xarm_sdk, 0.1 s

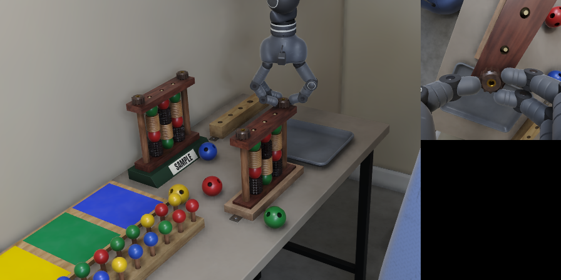R 612 -167 207, 1 0 -100, 86 51 1, 20, tips 0 -24 159, 15 22 160, -15 15 159. Base. Camera -247 945 840, 63 -62 -46, -73 -68 -7
arm.set_servo_cartesian([611.8, -167.2, 207.1, 179.4, 0.0, 120.9])
arm.set_gripper_position(111)
arm.move_thumb(0.0, -23.8, 158.5)
arm.move_index(15.2, 22.0, 160.1)
arm.move_middle(-15.2, 15.1, 159.3)
base.move(0.0, 0.0, 0.0)

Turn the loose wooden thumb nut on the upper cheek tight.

arm.set_servo_cartesian([611.1, -165.8, 205.9, 179.5, 0.0, 101.7])
arm.set_gripper_position(29)
arm.move_thumb(0.0, -13.5, 153.5)
arm.move_index(15.2, 11.6, 155.9)
arm.move_middle(-15.2, 8.9, 156.1)
base.move(0.0, 0.1, 0.0)
